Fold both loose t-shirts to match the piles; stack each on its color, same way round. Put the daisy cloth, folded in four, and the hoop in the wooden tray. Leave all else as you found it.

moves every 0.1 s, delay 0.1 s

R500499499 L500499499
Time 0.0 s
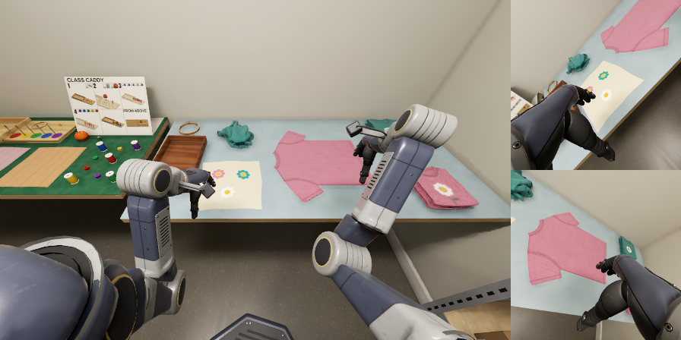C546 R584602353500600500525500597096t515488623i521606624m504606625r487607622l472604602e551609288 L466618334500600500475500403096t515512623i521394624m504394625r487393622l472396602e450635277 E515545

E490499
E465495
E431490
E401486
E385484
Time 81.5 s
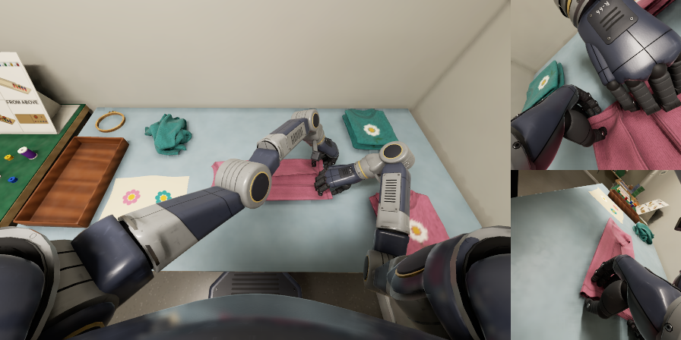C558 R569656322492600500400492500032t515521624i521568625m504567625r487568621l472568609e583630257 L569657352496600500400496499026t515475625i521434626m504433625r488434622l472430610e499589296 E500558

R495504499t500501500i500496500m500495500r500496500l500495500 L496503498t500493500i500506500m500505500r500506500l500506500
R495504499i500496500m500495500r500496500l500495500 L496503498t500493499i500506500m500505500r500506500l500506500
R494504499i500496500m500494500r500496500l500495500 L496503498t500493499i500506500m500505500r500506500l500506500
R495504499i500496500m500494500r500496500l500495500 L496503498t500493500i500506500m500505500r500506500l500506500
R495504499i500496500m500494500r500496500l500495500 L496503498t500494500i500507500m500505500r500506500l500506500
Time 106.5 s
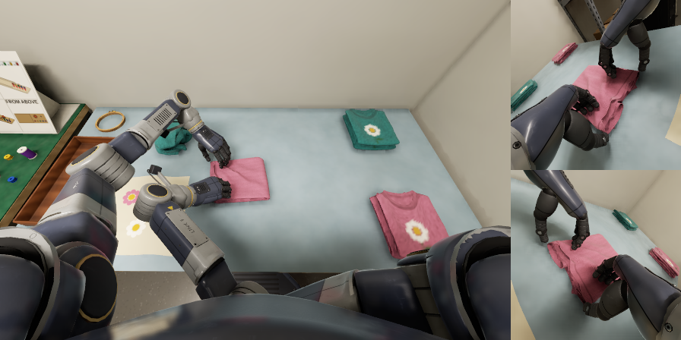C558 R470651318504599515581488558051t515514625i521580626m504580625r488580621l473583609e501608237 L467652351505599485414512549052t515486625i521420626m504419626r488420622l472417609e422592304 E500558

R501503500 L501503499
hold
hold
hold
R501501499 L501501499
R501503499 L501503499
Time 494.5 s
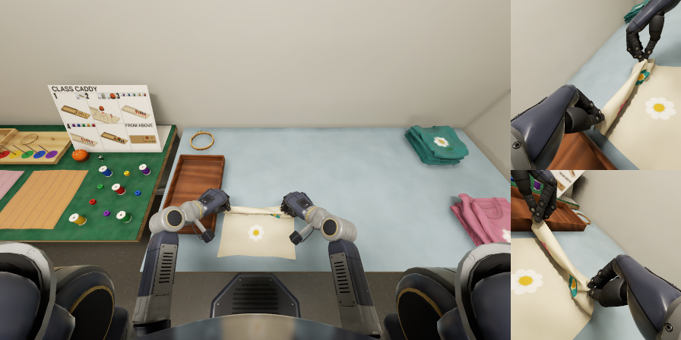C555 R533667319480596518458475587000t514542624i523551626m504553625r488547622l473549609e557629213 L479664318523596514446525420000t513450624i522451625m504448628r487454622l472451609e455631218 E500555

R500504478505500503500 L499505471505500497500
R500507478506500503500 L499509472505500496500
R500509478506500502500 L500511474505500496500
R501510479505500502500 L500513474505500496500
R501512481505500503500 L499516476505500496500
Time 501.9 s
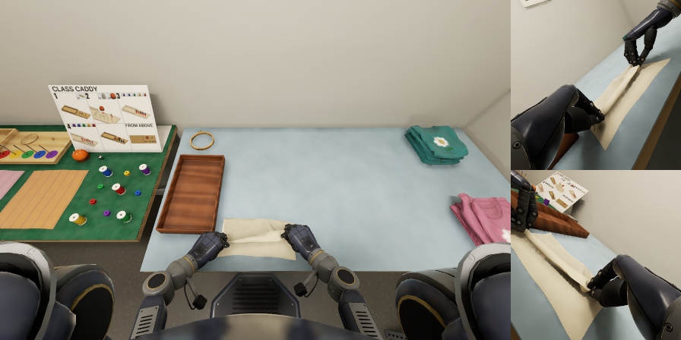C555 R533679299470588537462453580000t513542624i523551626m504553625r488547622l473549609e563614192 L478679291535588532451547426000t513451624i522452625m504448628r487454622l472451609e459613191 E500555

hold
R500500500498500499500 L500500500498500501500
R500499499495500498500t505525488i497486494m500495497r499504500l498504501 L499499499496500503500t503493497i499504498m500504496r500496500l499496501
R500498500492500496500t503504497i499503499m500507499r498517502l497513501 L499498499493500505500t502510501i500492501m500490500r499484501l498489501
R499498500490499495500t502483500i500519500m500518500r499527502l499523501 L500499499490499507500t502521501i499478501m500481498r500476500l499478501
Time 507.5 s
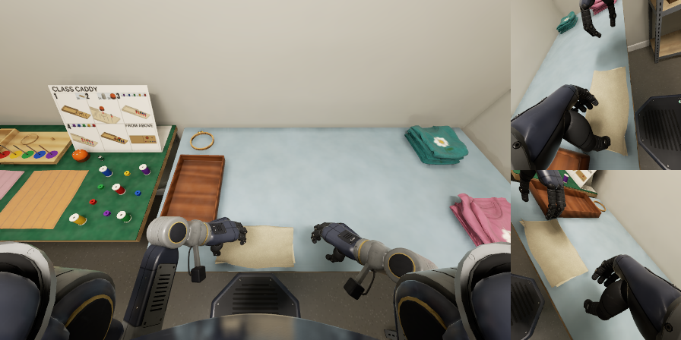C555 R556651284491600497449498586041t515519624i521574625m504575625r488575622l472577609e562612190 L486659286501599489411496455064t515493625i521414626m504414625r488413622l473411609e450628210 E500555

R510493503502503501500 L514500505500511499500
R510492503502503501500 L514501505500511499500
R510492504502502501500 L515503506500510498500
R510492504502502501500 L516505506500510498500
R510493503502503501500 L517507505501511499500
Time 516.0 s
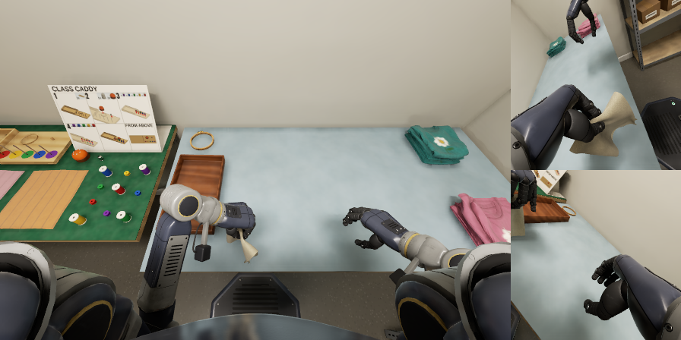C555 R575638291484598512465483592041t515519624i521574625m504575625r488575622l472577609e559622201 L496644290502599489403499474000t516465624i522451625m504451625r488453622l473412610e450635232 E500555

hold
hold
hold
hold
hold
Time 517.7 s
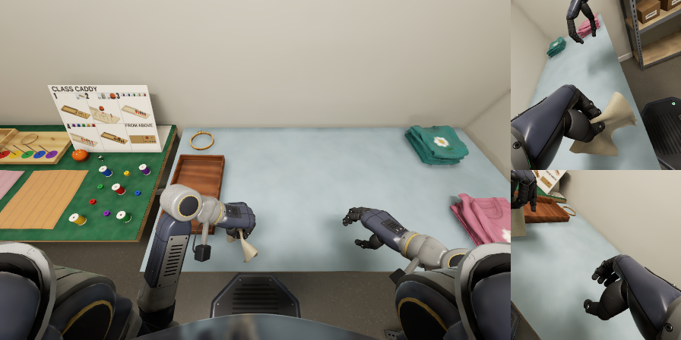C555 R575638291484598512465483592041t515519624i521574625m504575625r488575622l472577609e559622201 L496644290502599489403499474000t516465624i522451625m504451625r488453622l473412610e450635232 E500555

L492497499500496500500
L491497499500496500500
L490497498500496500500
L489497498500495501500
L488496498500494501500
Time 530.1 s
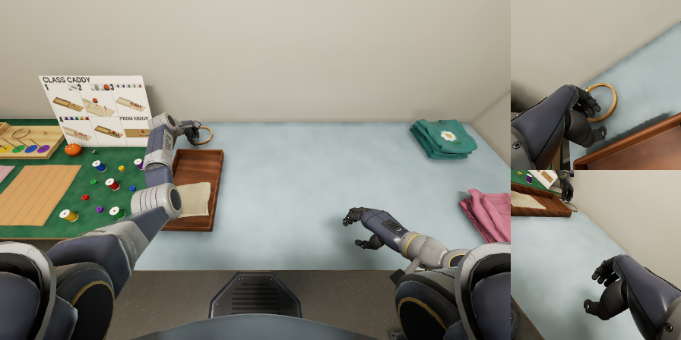C555 R575638291484598512465483592041t515519624i521574625m504575625r488575622l472577609e559622201 L435661403511599505501505400030t515476624i521430626m504431625r488430622l472428609e445611299 E500555

L501504509499499501500
L501506510498499501500
L501509507
L500511503
L501514500
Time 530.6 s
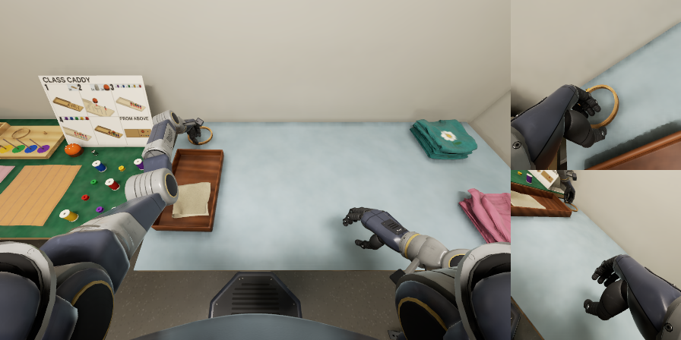C555 R575638290484598512465483592041t515519624i521574625m504575625r488575622l472577609e559622200 L436665408510599503502503400030t515476624i521430626m504431625r488430622l472428609e443603305 E500555

L501513499
L500511499
L500508499
hold
hold
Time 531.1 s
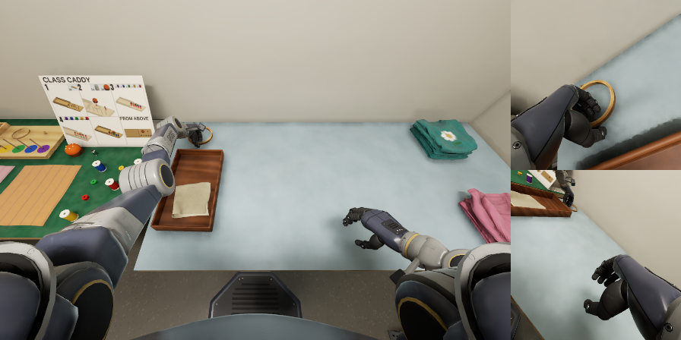C555 R575638290484598512465483592041t515519624i521574625m504575625r488575622l472577609e559622200 L436671409510599503502503400030t515476624i521430626m504431625r488430622l472428609e442598308 E500555

hold
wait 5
Lt500495500i500506500m500505500r500505500l500505500
hold
Lt500496500i500506500m500505500r500506500l500505500
Lt500496500i500506500m500505500r500506500l500505500
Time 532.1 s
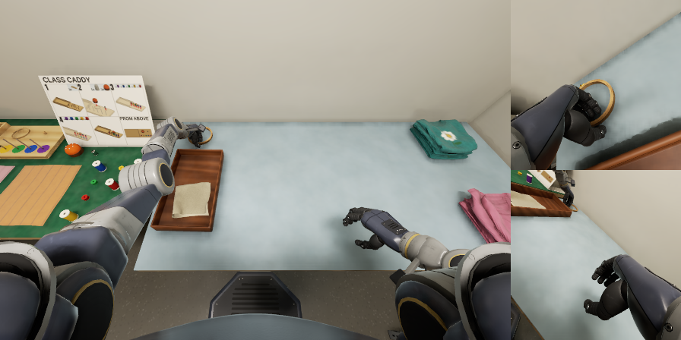C555 R575638290484598512465483592041t515519624i521574625m504575625r488575622l472577609e559622201 L436672409510599503502503400022t515472624i521435626m504434625r488434622l472432609e442598308 E500555

Li500506500m500505500r500506500l500505500
Lt500496500i500507500m500505500r500506500l500505500
Lt500496500i500507500m500505500r500506500l501505500
Lt499496500i500507500m500505500r500506500l501505500
Lt499498500i500505499m500505500l500504500
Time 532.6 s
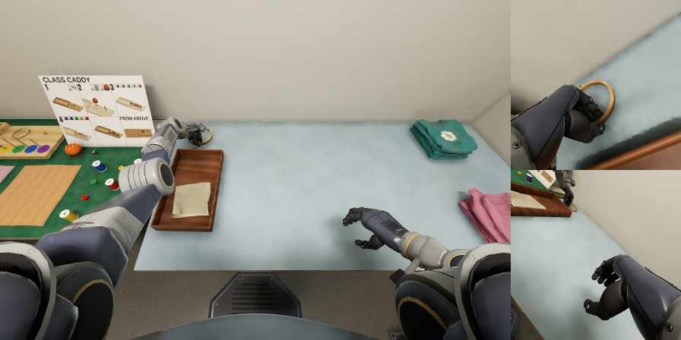C555 R575638290484598512465483592041t515519624i521574625m504575625r488575622l472577609e559622200 L436672409510599503502503400008t516467624i521444626m504442625r488443622l472440609e442598308 E500555

Lt499500500i500502499m500506500r500500499l500504500
Lt500492498i500506498m500501499r500502499l500508500
L500499498t502479493i499512496m500503498r500503499
Lt504469486i498518492m501505496r501504498
Lt504467485i497520491r501506498
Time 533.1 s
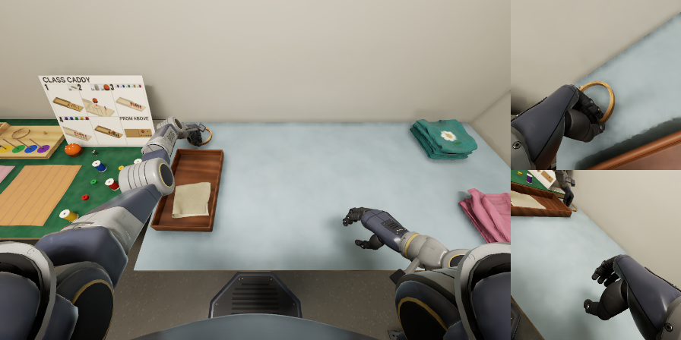C555 R575638290484598512465483592041t515519624i521574625m504575625r488575622l472577609e559622200 L436672409510599503502503400003t515466625i522447626m504448625r487445622l472449609e442598308 E500555

Li497522490m501506497l500501500
Lr500505498
Lr501506497
hold
hold
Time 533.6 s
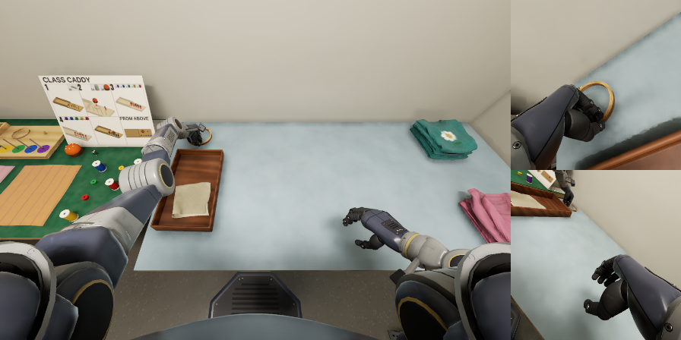C555 R575638290484598512465483592041t515519624i521574625m504575625r488575622l472577609e559622201 L436672409510599503502503400001t516465624i522448626m505449624r488446622l472451609e442598308 E500555

hold
Lr500504498
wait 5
L500495498
L500490498
L501486497
L501482497
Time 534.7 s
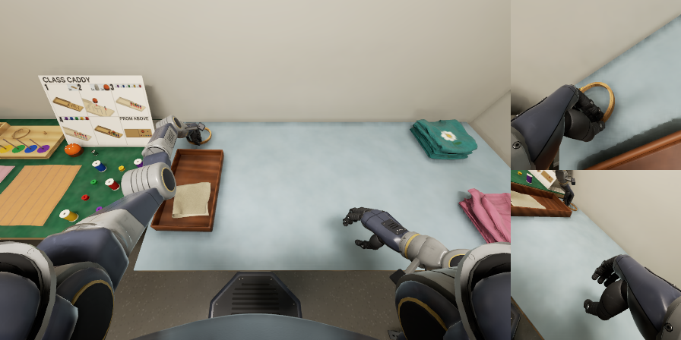C555 R575638290484598512465483592041t515519624i521574625m504575625r488575622l472577609e559622200 L436669408510599503502503400001t516465624i522447626m505449624r488446621l472451609e443600307 E500555

L501479497501500500500
L501476495501499500500
L501473490501497500500
L502472485501496500500
L503477481501496500500
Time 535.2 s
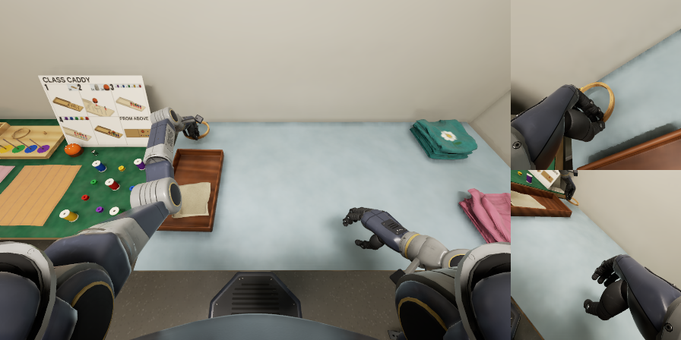C555 R575638290484598512465483592041t515519624i521574625m504575625r488575622l472577609e559622200 L437657405510599505505505400001t516465624i522447626m505449624r488446621l472451609e445608301 E500555

L503484481500496499500t502468485m499504498r501505498
L502492487500497499500
hold
hold
hold
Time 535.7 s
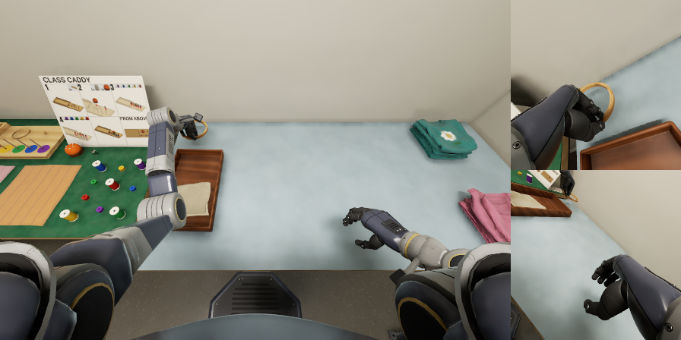C555 R575638291484598512465483592041t515519624i521574625m504575625r488575622l472577609e559622201 L438651399510599507510506401001t516465624i522447626m504449624r488446622l472451609e448615295 E500555

hold
hold
L501499496500499500500
L501499492500498500500
L502499488500497501500
L503498485500497500500
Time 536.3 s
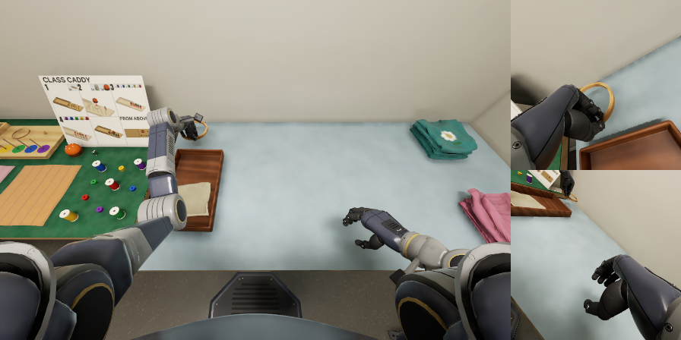C555 R575638290484598512465483592041t515519624i521574625m504575625r488575622l472577609e559622201 L438651398510599506511505401001t516465624i522447626m504449624r488446622l472451609e448616294 E500555

L504498482500496500500
L503498480500495500500
L504499477500495500500
L505499476500494500500
L505499475500494500500
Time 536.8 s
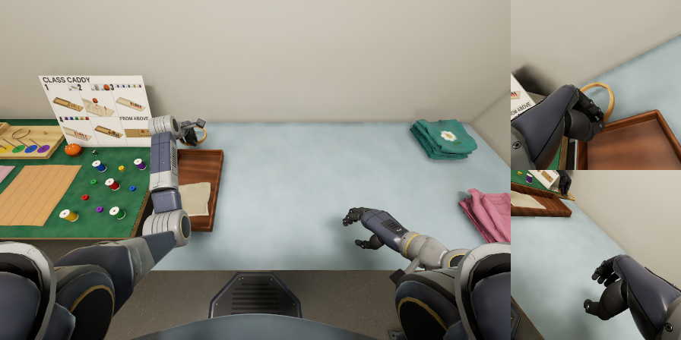C555 R575638291484598512465483592041t515519624i521574625m504575625r488575622l472577609e559622201 L440651388509599508519506402001t516464624i522447626m504449624r488446622l472451609e451623285 E500555

L504499475500494500500
L504500475500494500500
L505500475499494500500
L505500475499494500500
L505502474500495500500t501468485m501504498
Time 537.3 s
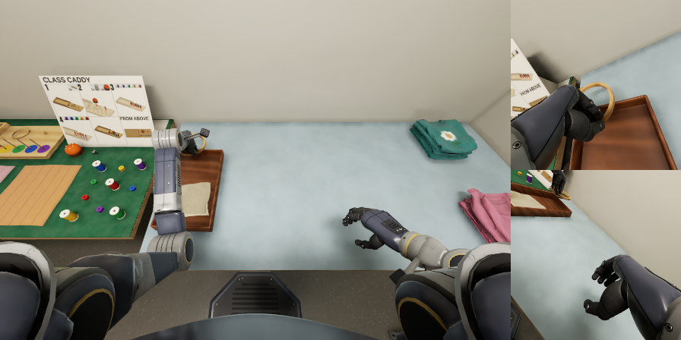C555 R575638291484598512465483592041t515519624i521574625m504575625r488575622l472577609e559622201 L442650375508599509531506405001t516464624i522447626m504449624r488446622l472451609e453630274 E500555

L505504472500495500500
L505506472500494500500
L504508476500494500500
L503511482500495500500
L503516488499497500500
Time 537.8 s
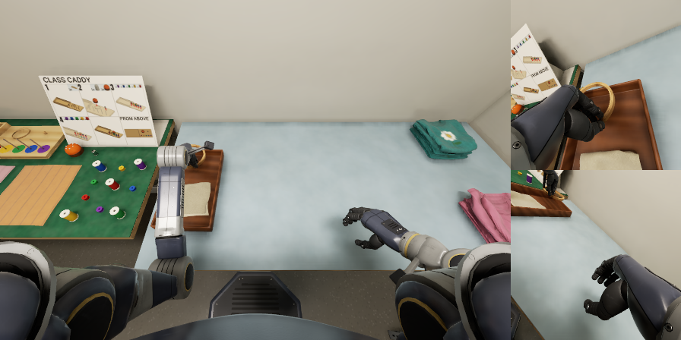C555 R575638291484598512465483592041t515519624i521574625m504575625r488575622l472577609e559622201 L445653362507599510541506409001t516464624i522447626m504449624r488446622l472451609e455634260 E500555

L501520493
L500521497
L500521498
L500518498500500499500
L500514499499500499500
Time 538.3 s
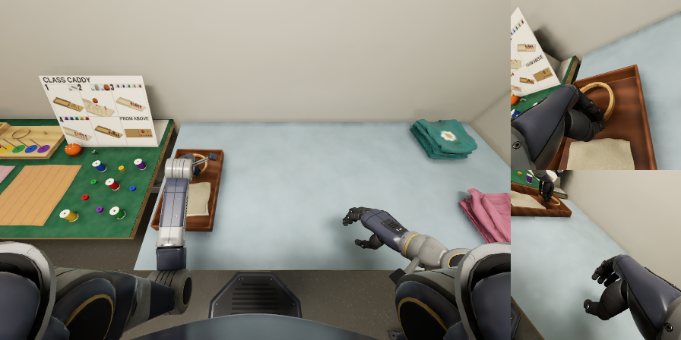C555 R575638291484598512465483592041t515519624i521574625m504575625r488575622l472577609e560622201 L446664358507599509544505410001t516464624i522447626m504449624r488446622l472451609e454635254 E500555

L499511499
L500508499
L500504499
hold
hold
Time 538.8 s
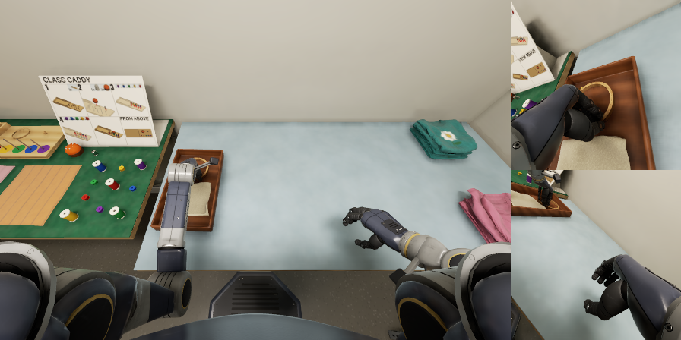C555 R575638291484598512465483592041t515519624i521574625m504575625r488575622l472577609e559622201 L446670358508599508544504410001t516464624i522447626m504449624r488446622l472451609e454635253 E500555

Lt500476490i497517492m500503498r500504498
Lt500491497i499506498m500501499r500501499
Lt500500499i498499500m500499500r500499500l500499500
Lt500500499i496495501m500497500r500499500l500497500
Lt500502500i499496500m500496500r500497500l500496500
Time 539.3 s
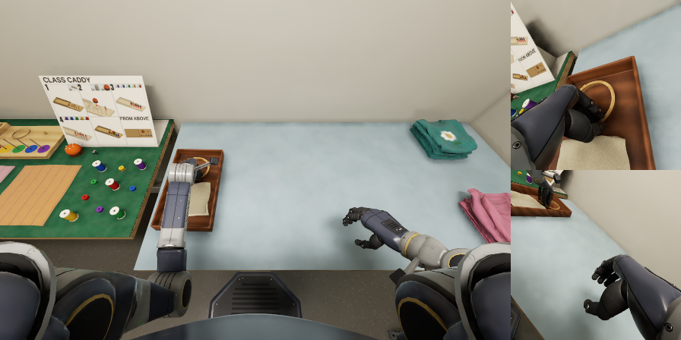C555 R575638291484598512465483592041t515519624i521574625m504575625r488575622l472577609e559622201 L446670358508599508544504410004t516467624i523447626m504448624r488445622l472451609e454635253 E500555

Lt500503500i500496500m500496500r500496500l500495500
Lt500510500i499486500m500488501r500492499l499486500
Lt500506500i499486500m500489501r500491500l500485500
Lt500502500i499492499m500492501r500493500
Lr500496500l501494500
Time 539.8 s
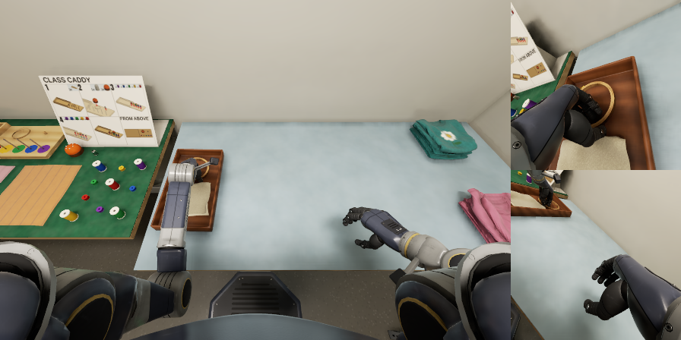C555 R575638291484598512465483592041t515519624i521574625m504575625r488575622l472577609e559622201 L446669358508599508544504410025t515475624i522434626m504436625r488436621l472437609e454635253 E500555

Li500501499m500498500
Lm500499500
Ll500499500
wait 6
L500494499
L500488499
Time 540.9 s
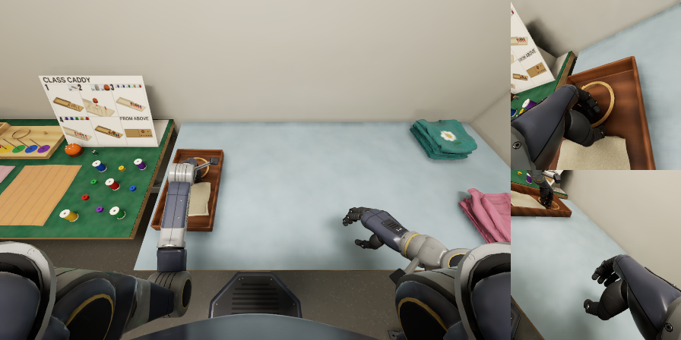C555 R575638291484598512465483592041t515519624i521574625m504575625r488575622l472577609e559622201 L446669358508599508544504410026t516474624i521433625m504433625r488432621l472430609e454635253 E500555

L500483499
L500480499
L500479499
L500479500
L499483499
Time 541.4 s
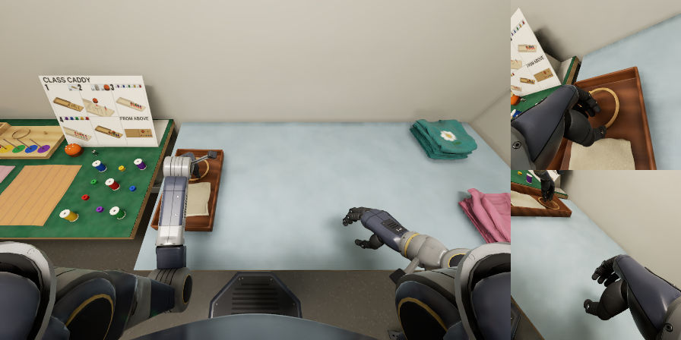C555 R575638291484598512465483592041t515519624i521574625m504575625r488575622l472577609e559622201 L446660358507599508544504410026t516474624i521433625m504433625r488432621l472430609e454635255 E500555

L499487499
L500492499
hold
hold
hold
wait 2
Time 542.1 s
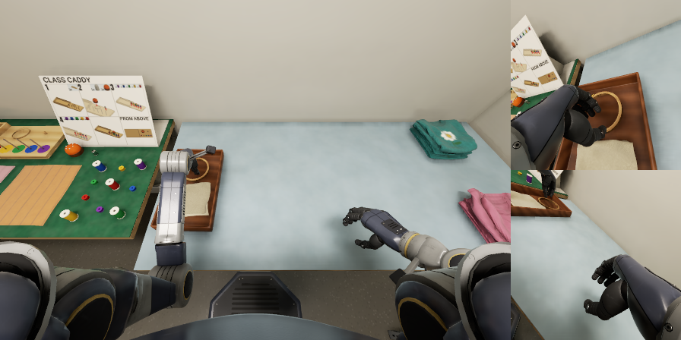C555 R575638291484598512465483592041t515519624i521574625m504575625r488575622l472577609e559622201 L446655358507599508544504410026t516474624i521433625m504433625r488432621l472430609e455635257 E500555

L499500500
hold
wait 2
R499499499t500495500i500505500m500505500r500505500l501505500 L500495496500501500500t499505500i500495500m500495500r500495500l500495500
R500498499t500487500i500513500m500513500r500513500l500514499 L500490493501503500500t499513500i500487500m500487500r500488500l500488500
R500497498t500480500i500520500m500519500r500517501l501516498 L500485490501505500500t500521500i500480500m500481500r500485501l500483500
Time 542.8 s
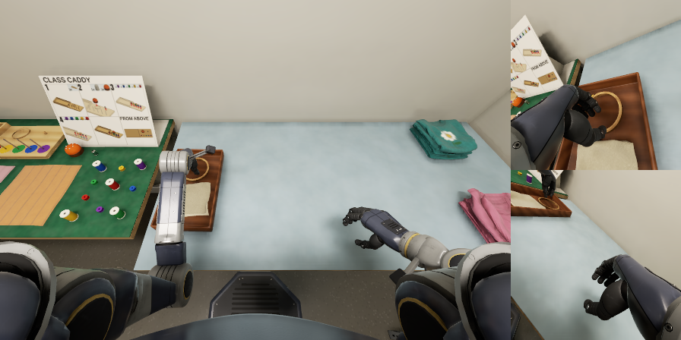C555 R575638291484598512465483592043t515518624i521575625m504576625r488576622l472578610e559622201 L446655358508599508543504410028t515475624i521431625m504432625r488431621l472429609e454635257 E500555

R500496499t500480500i500522500m500522500r500523500l500517495 L499481488501506501500t500525500i500476500m500477500r500480501l501482498
R500495499t500484500i500516500m500518500l500512495 L499478486502508501500t501523500i500475499m500478501r500475501l500482495
R500495499t500488499m500511500r500511499l500509496 L500477483502509500500t500516499m500482500r500480499l500487495
R499495499i500504499r500505499l500505497 L500477478502510500500t500509498m500489499r500488498l499491496
R499494499 L499478475502510501500m500495499l500495497
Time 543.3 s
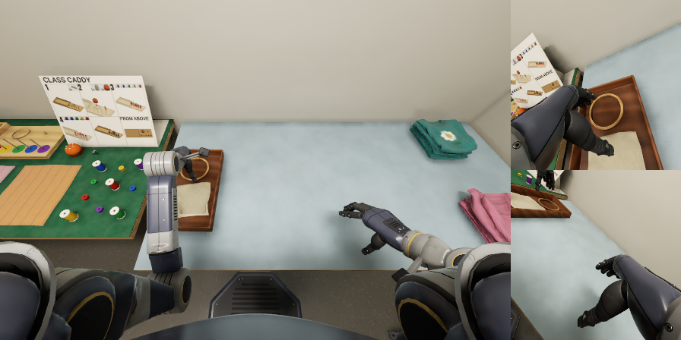C555 R575636291484598512465483592096t515490624i521603625m504605626r488604622l472602604e560623202 L446644351508599510531507405096t515508624i521395625m504399626r487398623l472401605e454635254 E500555

R500493499 L499481474502509501500r500498500
R500493499 L498483473502508500500l500498499
R500494499 L497485472502507500500t501501500
R500494499 L496486471502506500500t500501500
R500494499 L495487469501506500500
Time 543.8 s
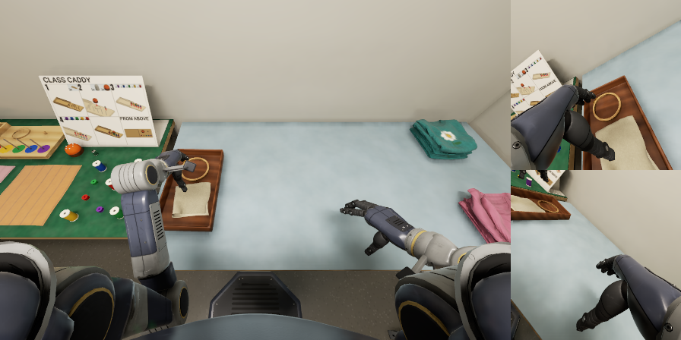C555 R575632291484598512465483592096t515487623i521606624m504606626r487607621l473602603e561624204 L445634338508599513515512402096t515512623i521394624m504394625r487393622l472396603e454636246 E500555

R500493499 L494487468501507499500
R500493499 L493488468502507499500
R499494499 L493489467502506500500
R499494499 L492490465502506500500
R500494499 L491491464501507500500
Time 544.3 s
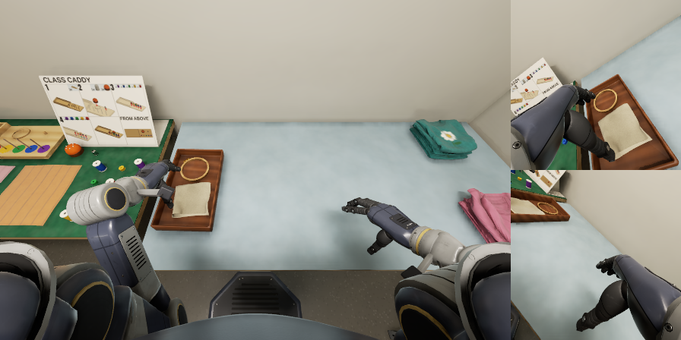C555 R575629291484598512465483592096t515487623i521606624m504606626r487607621l473602603e562626207 L442628321510598516504516401096t515513623i521394624m504394625r487393622l472395602e456635236 E500555

R500494499 L489492463501507500500
R500494499 L489494463502506500500
R500494500 L490496464502506500500
R500494500 L490497467501505500500
R500495499e505500501 L491498471500505500500
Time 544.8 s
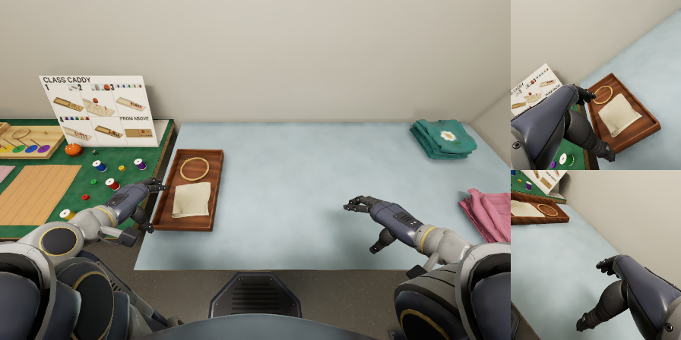C555 R575626291484598512465483592096t515487623i521606624m504606626r487607621l473602603e564627210 L437624301512598519492520402096t515513623i521394624m504394625r487393622l472395602e462633228 E500555

R500496500e507497496 L492499475500504500500
R500497500e508496494 L493500480500503499500
R500498499e507496493 L494500485500502499500
Re504497495 L497500492
hold
